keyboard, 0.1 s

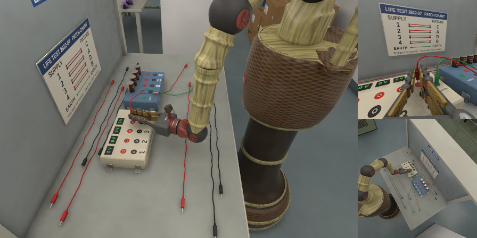R -184 625 697, -91 6 40, 40 0 91, 11. Base. Camera 730, 0 68 73, 100 0 0

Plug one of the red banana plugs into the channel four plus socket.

> f2 x11
